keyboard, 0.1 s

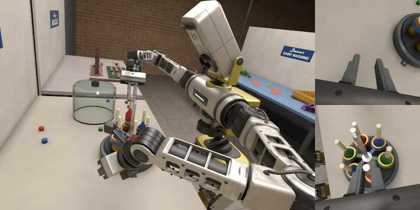R -64 325 804, 9 76 -64, -99 0 -14, 12. L -78 400 439, -46 77 44, 69 0 72, 30. Base. Camera 571, 6 39 92, 99 -16 0

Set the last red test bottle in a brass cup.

R> f10 x12
